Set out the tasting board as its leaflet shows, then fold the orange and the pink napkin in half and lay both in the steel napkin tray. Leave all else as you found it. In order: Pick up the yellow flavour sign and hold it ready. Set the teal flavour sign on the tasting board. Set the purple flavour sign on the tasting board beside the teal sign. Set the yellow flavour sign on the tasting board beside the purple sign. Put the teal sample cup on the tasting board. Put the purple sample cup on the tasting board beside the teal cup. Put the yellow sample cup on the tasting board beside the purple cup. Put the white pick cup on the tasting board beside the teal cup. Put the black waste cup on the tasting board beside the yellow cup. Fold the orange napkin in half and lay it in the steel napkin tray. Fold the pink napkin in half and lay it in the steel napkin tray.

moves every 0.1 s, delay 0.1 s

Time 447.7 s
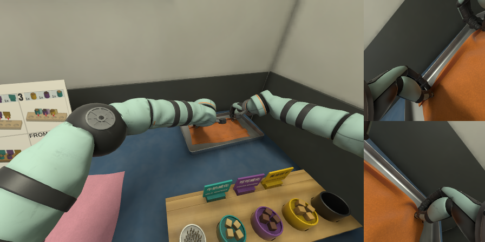C538 R559601384496598520484480597000t516530605i517542603m504541601e590550284 L512601371497598519516520403000t515469605i518457603m504459601e461541293

Rt496499499i501508503m499509504 Lt498502499i500492502m499490504
Rt496493499i501516503m499517505 Lt497509499i500484502m499482504
Rt496484498i500523502m499523503 Lt497517499i499476501m498478503
Rt499486499i500515500m500515500 Lt499514500i500485500m499486501
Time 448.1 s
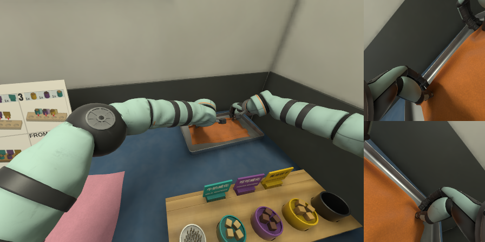C538 R559601383496598520484480597019t512524604i518557606m503557606e590550284 L512602371497598519516520403021t512476604i518443605m503443605e461540293

Rt500491500i500506500m500506500 Lt500508500i500494500m500494500
hold
Ri500499500 L499496498
L499488498i500501500
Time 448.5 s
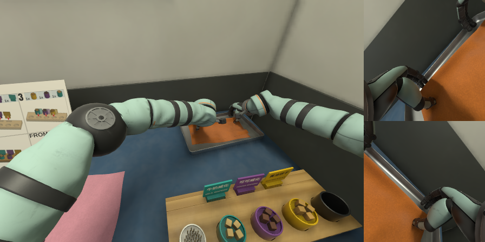C538 R559601383496598520484480597034t512516604i518563606m503563606e590550284 L512601371497598519516520403035t512484604i518437605m503437605e461540293

R499496498 L499478498
R499486498 L498474498
R498476497 L496475497e499489498
R497473496 L489477490498502500500
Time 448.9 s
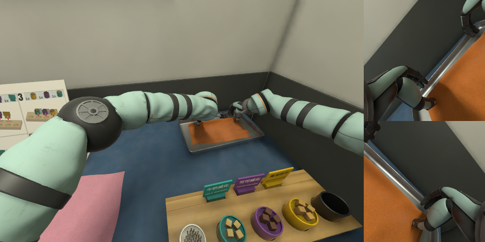C538 R559598383496598520484480597034t512515604i518562605m503563606e591547283 L512593370497598520516520403035t512485604i518437605m503437605e460534292

R496474493499501499500 L480479483496504500500
R490476483497503499500 L472478478495505500500
R484478471496504500500 L467477475493506500500
R481479463495505500500 L466477473493507500500
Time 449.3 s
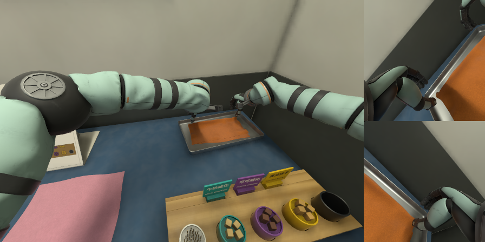C538 R555586376498599517487483598034t512515604i518562605m503563606e594539280 L501583361498599513508513401035t512484604i518437605m503437605e443522290

R479479459494506500500e504473490 L467478472493507500500
R477479458493507500500 L468481474492506500500
R477480458492507499500 L471483477493505499500
R478481460493506499500 L477486482494504500500e475493490
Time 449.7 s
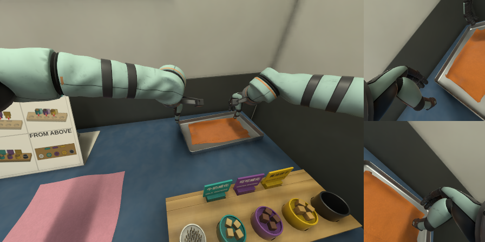C538 R547579361499600509496491599034t512515604i518562605m503563606e596527275 L489575351500600505500505400035t512484604i518437605m503437605e425515285

R481483463494505500500 L484490487496503500500e485495493
R485487470494504500500 L492494493498502500500
R489490479496503500500
R494495489497502500500
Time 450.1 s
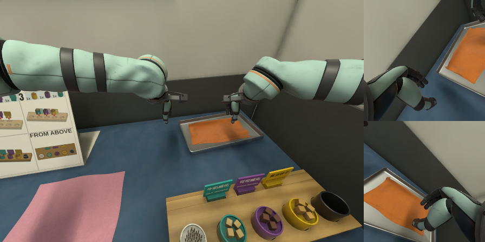C538 R539572345500600502504498600034t512515604i518562605m503563606e595520272 L484572347500600501495501400035t512484604i518437605m503437605e420514283

hold
R500498499
hold
hold
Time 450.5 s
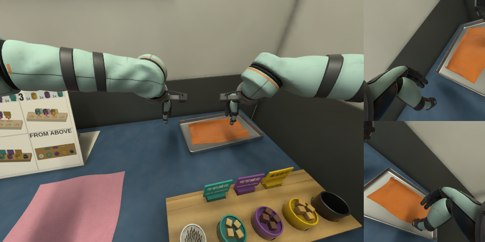C538 R539572344500600500504500600034t512515604i518562605m503563606e595520272 L484572347500600500496500400035t512484604i518437605m503437605e420514282

hold
R500499499
hold
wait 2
B497502502
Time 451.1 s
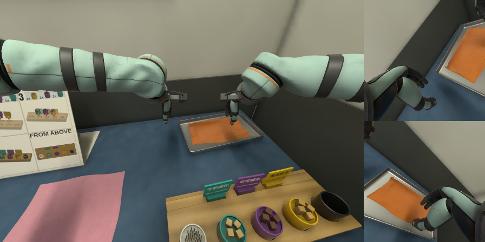C538 R539572345500600500504500600034t512515604i518562605m503563606e595520272 L484572347500600500496500400035t512484604i518437605m503437605e420514282

B490509509
B480518519
B470526528
B462532535
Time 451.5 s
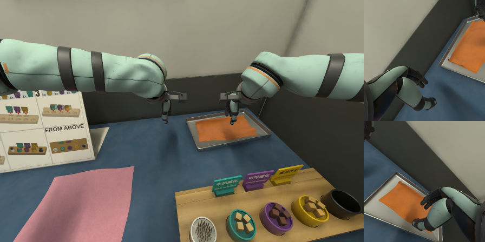C538 R538572344500600499504501600034t512515604i518562605m503563606e593519270 L483572346500600500496500400035t512484604i518437605m503437605e418513280

B457536539
R501499499 B456537541
B458535539
B462532535
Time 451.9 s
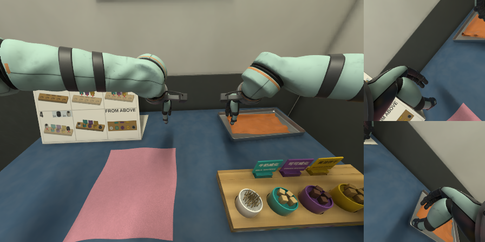C538 R539572345500600500504500600034t512515604i518562605m503563606e596520272 L484572347500600500496500400035t512484604i518437605m503437605e421514283

B469526529
B479518520
B489509510
hold
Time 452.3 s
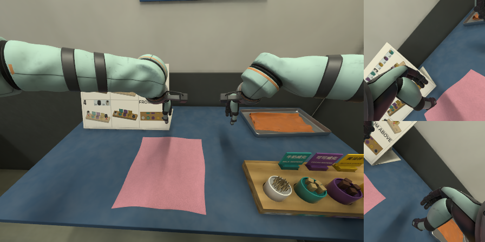C537 R540572345501600500504500600034t512515604i518562605m503563606e597520274 L485572348501600501496501400035t512484604i518437605m503437605e423514284

hold
hold
hold
hold
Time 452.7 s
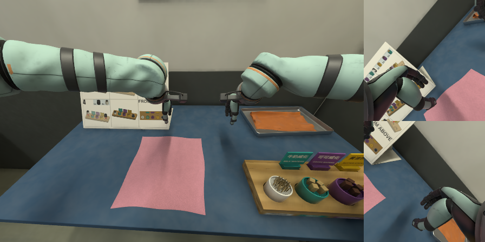C538 R539572345500600500504500600034t512515604i518562605m503563606e595520272 L484572347500600500496500400035t512484604i518437605m503437605e420513282

hold
hold
R492505493i500501500m500501500 L492507491t500501500i500498500m500499500
R482511485t500494500i500507500m500507500 L481515481t500507500i500493500m500493500
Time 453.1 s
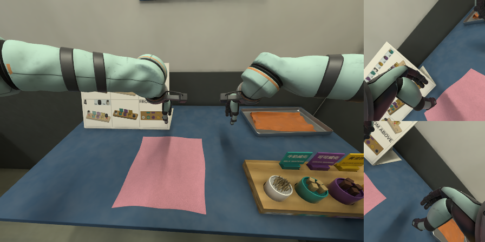C538 R537573343500600500504500600034t512515604i518563605m503563606e594520272 L482574345500600500496500400035t512485604i518437605m503437605e418514282

R474515479t500489500i500511500m500512500 L473520475500501500500t500511500i500488500m500489500
R470518475501501500500i500510500 L470524471500501500500
R468521474 L470528470
R469523475500501500500 L471529471500501500500
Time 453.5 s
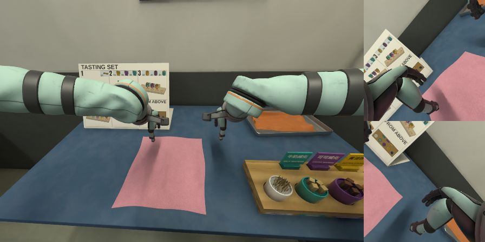C538 R525582334500600501505499600055t512505604i518573606m503574606e590520276 L470585334500600501495501400056t512495604i518426605m503426605e405517277

R469523476 L473529474
R470523476 L476528477
R473524478 L483524482
R477523481500501500500 L490517489
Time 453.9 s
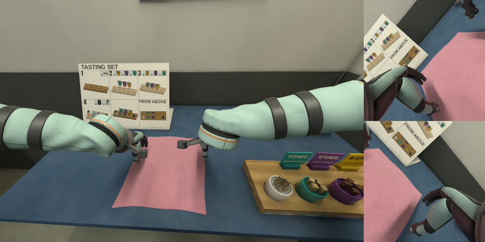C538 R512593323500600501506499600057t512505604i518574606m503574606e579523282 L460597324501600501494502400057t512495604i518425605m503426605e395523273

R485519486 L496509495
R492514492
R497507496
R500501498
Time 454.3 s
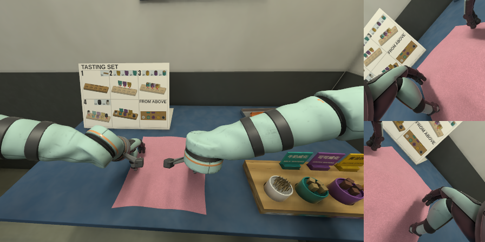C538 R507600319501600501507499600057t512505604i518574606m503574606e574526285 L459600322500600501494501400057t512495604i518425605m503426605e394524273

hold
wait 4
L501499500
hold
hold
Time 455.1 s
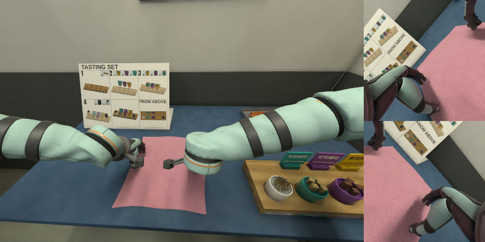C538 R507600319500600501507499600057t512505604i518574606m503574606e574526285 L459600323500600501494501400057t512495604i518425605m503426605e394524273

hold
L501503500499501501500
L501508501
L501510500e505502506
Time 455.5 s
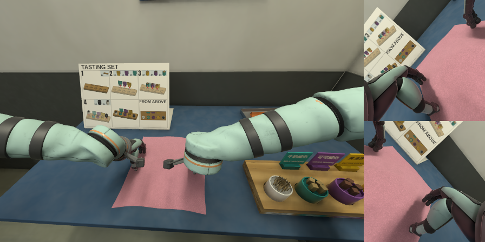C538 R507600319500600501507499600057t512505604i518574606m503574606e574526285 L459602323499600500493500400057t512495604i518425605m503426605e395525274

L501508499e503504505
Le502502503
hold
L500501499
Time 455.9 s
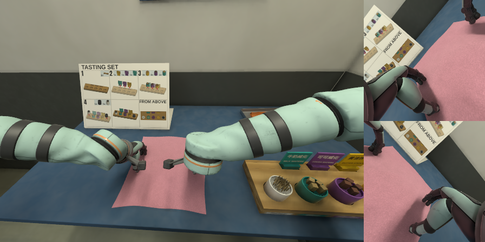C538 R507600320500600501507499600057t512505604i518574606m503574606e574526285 L459604324499600501493501400057t512495604i518425605m503426605e396525275

Lm501499501
Lt501501501
hold
Lt502492500i500506500m500506500
Lt503479500i500515500m500513501
Lt503474500i502513502
Lt503476499i501513500m500514500
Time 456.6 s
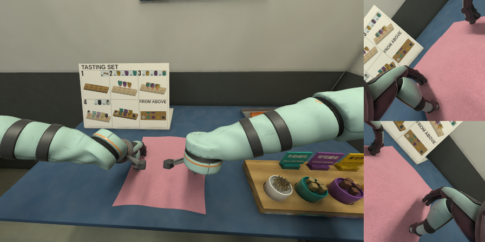C538 R507600320500600501507499600057t512505604i518574606m503574606e574526285 L459604324499600501493500400039t514485606i518436606m503430606e396525275

Lt503477498i500514499m500515499
Lt503480497i499516497m500515498
Li499514497m500514497
Li499512497m501514496
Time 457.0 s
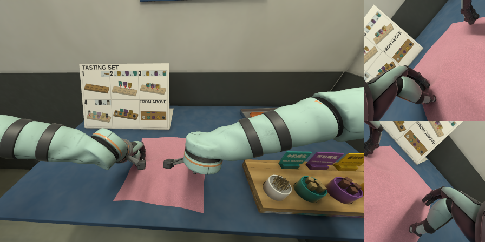C537 R507600320500600501507499600057t512505604i518574606m503574606e574526286 L459604323500600499493499400012t514478607i518455604m503451604e396525276

Lm501511497
hold
Lm500503499
hold
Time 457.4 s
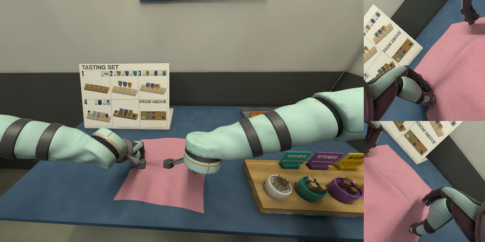C538 R507600320500600501507499600057t512505604i518574606m503574606e574526286 L459604323500600499493499400004t514476606i517460602m504460601e396525276

hold
R500504501t500499500i500501500 L500502502
R500510502499500501500 L500501502
R501510501 L500500501
R501508500 L500499500
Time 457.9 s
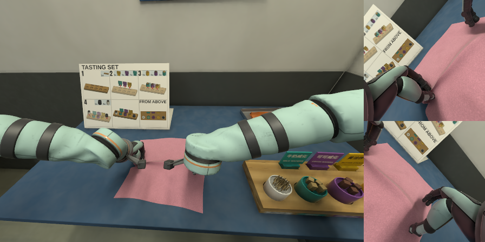C538 R507603320500600500507500600058t512504604i518575606m503574606e574529286 L459604324500600499493499400000t515473606i517460602m504460601e396525275

R500504499 L500497500
Rm501502500 L500496499
hold
Rt501499500
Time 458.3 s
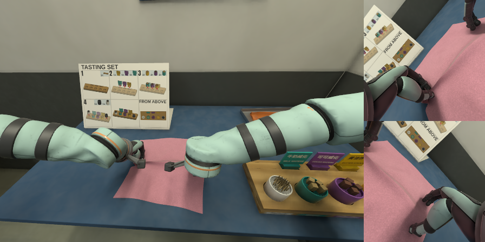C538 R507604320500600501507499600058t512504604i518575606m503574605e573529286 L459603323500600500493500400000t515471605i517458603m504460601e396525275

hold
hold
Rm501502501
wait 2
Rt501498500m502502501
Rt503513500i500487500m500487500
Rt504524501i501488502m500489503
Rt503525500i501485500m500486500
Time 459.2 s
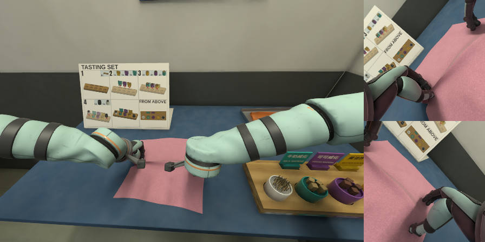C538 R507604320500600501507499600051t513508605i518569606m503573605e573529286 L459603324499600500493500400000t515471605i517458603m504460601e396525275

Rt503524498i500485499m500485499
Rt502517497i499484497m501484498
Ri499486497m501485498
Ri499487497m501486498
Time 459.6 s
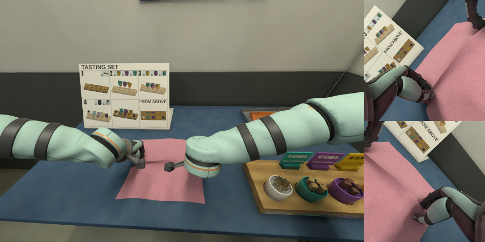C538 R507604320500600500507500600014t515528605i518551605m503558605e573529286 L459603324500600500493500400000t515471605i517458603m504460601e396525275

Rm500486497
Rm500488496
Ri500497499
hold
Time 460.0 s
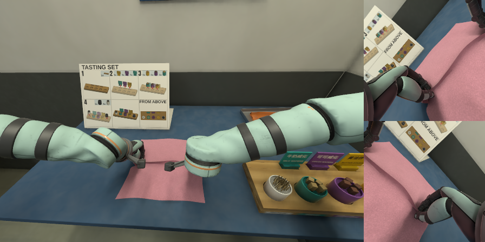C538 R507604320499600500507500600001t515529605i518542603m503543602e574529286 L459603324499600500493500400000t515471605i517458603m504460601e396525275

hold
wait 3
R501501501
R501500501
R501497500 L501497499
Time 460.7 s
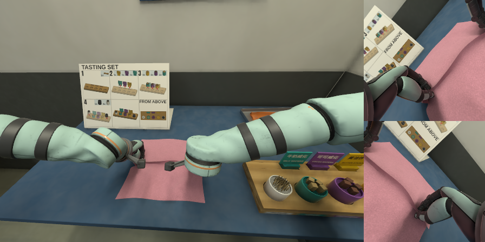C538 R507604320499600500507501600000t516530605i518542603m504541601e574529286 L459603323500600500493500400000t515471605i517458603m504460601e396525275

R501494499 L501496499
R500494498
hold
hold
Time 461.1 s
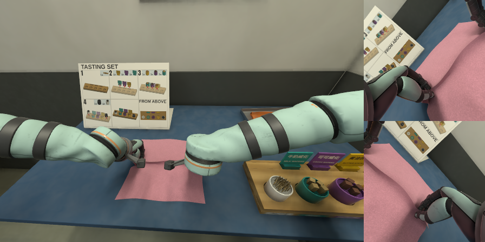C538 R507603320500600500507500600000t516531605i518543603m504541601e574528285 L459603323500600500493500400000t515471605i517458603m504460601e396524274

hold
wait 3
R501489499 L500489498
R501478499 L500478499
R501468499 L501467499
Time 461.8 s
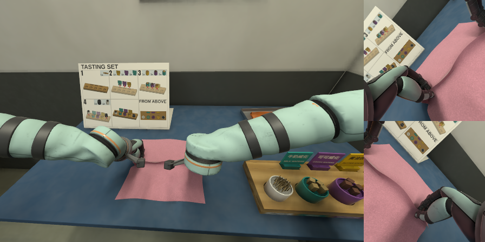C538 R507600320499600500507500600000t516531605i518543603m504541601e574525284 L459600323500600500493500400000t515471605i517458603m504459601e395522272

R501461499 L501460499
R500457499 L501457499
R501457499 L501457499
R501460499 L501460499
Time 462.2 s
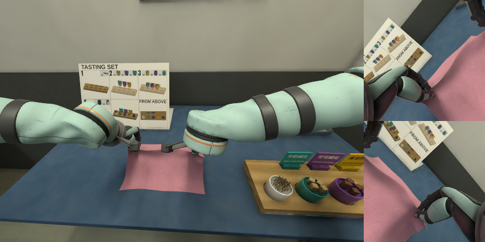C538 R507583320499600500507500600000t516531605i518543603m504541601e577516279 L459583323500600500493500400000t516471605i517458603m504459601e393516266

R502464500 L501463499
R506469499500499500500 L507469498500499500500e507487496
R511474499 L512475497e512486500
R514482499500499499500 L515482497500499500500
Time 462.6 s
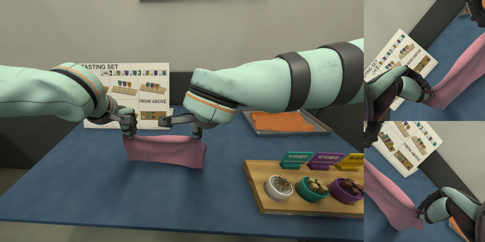C538 R509568320499600500506500600000t516531605i518543603m504541601e580510274 L461568323500600500494500400000t516470605i518458603m504459601e395510263

R513488499 L514488497500499500500
R508494499 L508494497500499500500
hold
R500498499
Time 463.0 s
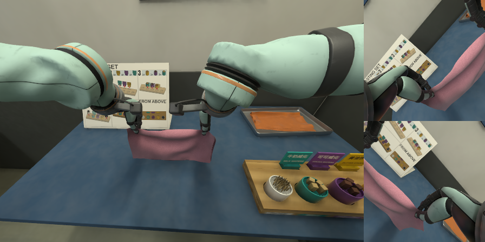C538 R513564320500600500505500600000t516531605i518543603m504541601e582509272 L465564322500600500495500400000t516470605i518458603m504459601e398508264

hold
L500498499
hold
hold
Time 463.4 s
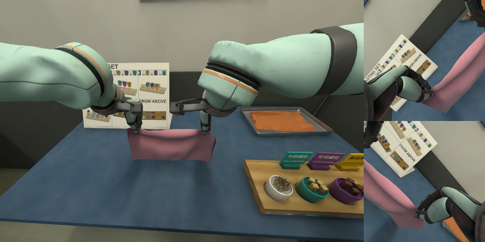C538 R513564320500600500505500600000t516531605i518543603m504541601e583509272 L465564322500600500495500400000t516470605i518458603m504459601e398508264

hold
hold
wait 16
B501499499
B508493494
